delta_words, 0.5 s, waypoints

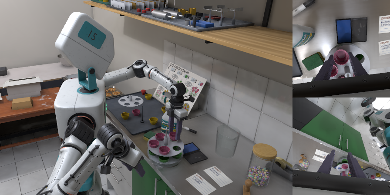R -26 666 751, 29 86 41, -81 -1 59, 44. L 161 760 1135, -1 100 0, 50 0 -87, 51. Base. Camera 878, 1 43 90, 100 -2 0

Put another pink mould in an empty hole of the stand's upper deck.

R right 0 tipaway 0 L down 18 tipaway 0 open 14
